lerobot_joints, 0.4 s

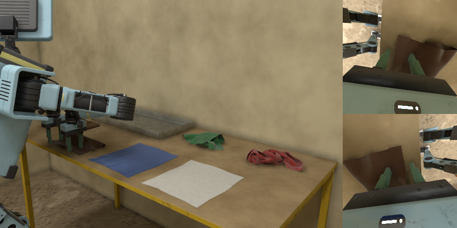R joints 102 31 -98 132 70 -87 12, 317 -91 823, 1 0 -100, -100 0 -1, 50. L joints 103 28 -98 130 71 -87 14, 314 76 823, -1 0 -100, 100 0 -1, 50. Torso joints 405. Base. Camera -471 -1357 1366, 73 63 -26, 65 -76 1
{"right_j1.pos": 101.7, "right_j2.pos": 30.7, "right_j3.pos": -97.5, "right_j4.pos": 131.7, "right_j5.pos": 69.9, "right_j6.pos": -87.5, "right_j7.pos": 12.3, "right_grip.pos": 46, "left_j1.pos": 102.7, "left_j2.pos": 27.7, "left_j3.pos": -98.5, "left_j4.pos": 130.3, "left_j5.pos": 71.2, "left_j6.pos": -86.5, "left_j7.pos": 14.2, "left_grip.pos": 45, "t1.pos": 405.4, "forward.pos": 0.0, "left.pos": 0.0, "turn_left.pos": 0.0}

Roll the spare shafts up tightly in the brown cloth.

{"right_j1.pos": 104.4, "right_j2.pos": 30.7, "right_j3.pos": -94.4, "right_j4.pos": 132.2, "right_j5.pos": 74.7, "right_j6.pos": -89.3, "right_j7.pos": 12.0, "right_grip.pos": 55, "left_j1.pos": 105.3, "left_j2.pos": 27.9, "left_j3.pos": -95.3, "left_j4.pos": 130.9, "left_j5.pos": 75.7, "left_j6.pos": -88.3, "left_j7.pos": 13.9, "left_grip.pos": 55, "t1.pos": 405.5, "forward.pos": 0.0, "left.pos": 0.0, "turn_left.pos": 0.0}
